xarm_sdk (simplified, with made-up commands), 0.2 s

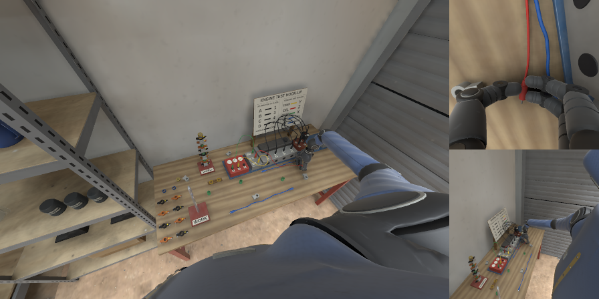R 595 -837 0, 0 -1 -100, 94 -34 0, 5, tips 0 -15 158, 15 11 159, -15 13 160. Base. Camera 129 -37 1012, 62 -21 -75, -33 -94 -1
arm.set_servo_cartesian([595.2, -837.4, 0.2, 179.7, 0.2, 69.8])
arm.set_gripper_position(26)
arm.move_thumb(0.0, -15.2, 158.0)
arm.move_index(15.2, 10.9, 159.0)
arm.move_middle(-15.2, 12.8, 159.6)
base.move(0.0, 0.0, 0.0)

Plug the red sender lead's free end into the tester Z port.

arm.set_servo_cartesian([594.1, -836.9, 35.1, 179.6, -0.8, 69.6])
arm.set_gripper_position(0)
arm.move_thumb(0.0, -1.1, 149.1)
arm.move_index(15.2, 0.3, 153.3)
arm.move_middle(-15.2, 0.3, 152.9)
